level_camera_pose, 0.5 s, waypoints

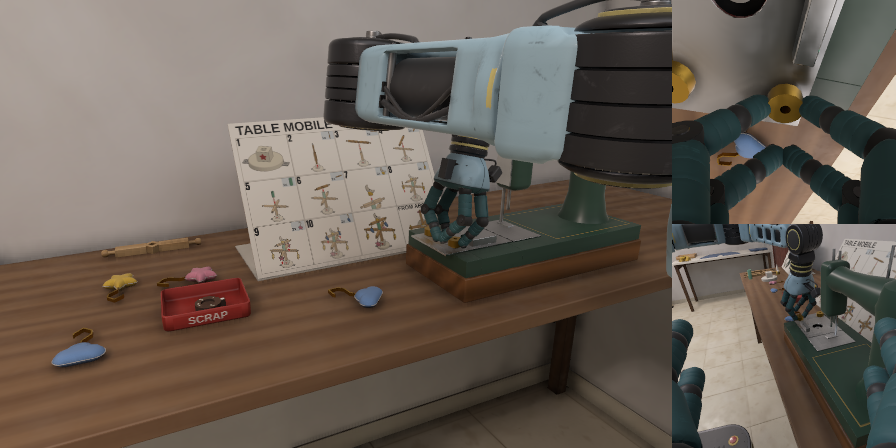R 631 105 782, -99 7 -14, -14 9 99, 112, tips 19 -66 131, 19 66 131, -19 66 131, -19 -66 131. L 177 273 746, -21 97 -15, 57 0 -82, 16, tips 18 17 130, 19 -16 131, -19 -6 128, -19 5 127. Camera 370, -1 31 95, 100 2 0
R658526445401507486486509599112t500500500i500500500m500500500r500500500 L544568436479597485557500418016t500500500i500500500m500500500r500500500

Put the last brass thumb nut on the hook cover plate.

L544568442480597516437500422002t500487495i500520491m500508496r500492496
